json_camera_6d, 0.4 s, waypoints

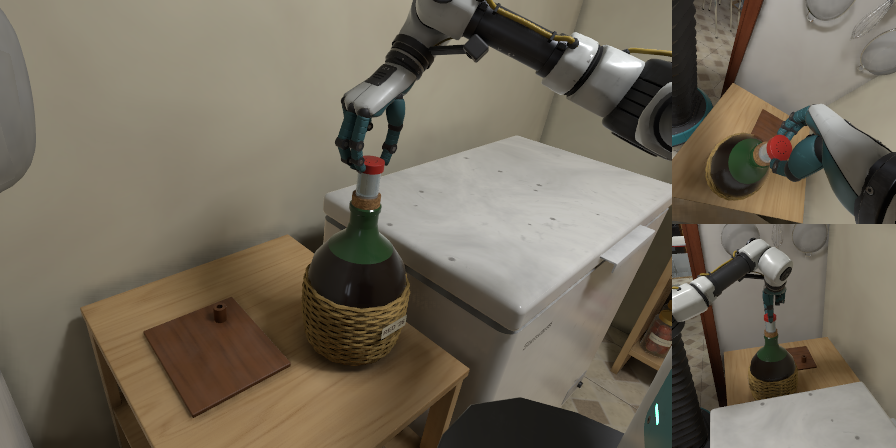R 52 -97 671, -6 88 48, -82 22 -52, 36, tips 15 19 124, 23 71 125, 6 71 125, -10 43 56, -22 41 51. Base. Camera 608, 7 -87 -49
{"arm": {"position": [0.052, -0.097, 0.671], "rotation": [0.564, 0.426, -0.707, -0.823, 0.223, -0.522], "gripper": 0.036, "thumb": [0.015, 0.019, 0.124], "index": [0.023, 0.071, 0.125], "middle": [0.006, 0.071, 0.125], "ring": [-0.010, 0.043, 0.056], "little": [-0.022, 0.041, 0.051]}, "base": [0.000, 0.000, 0.000]}

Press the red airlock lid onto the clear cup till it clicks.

{"arm": {"position": [0.053, -0.098, 0.670], "rotation": [0.563, 0.427, -0.708, -0.824, 0.223, -0.520], "gripper": 0.049, "thumb": [0.015, 0.011, 0.125], "index": [0.023, 0.079, 0.125], "middle": [0.006, 0.079, 0.125], "ring": [-0.010, 0.043, 0.057], "little": [-0.021, 0.041, 0.051]}, "base": [0.000, 0.000, 0.000]}
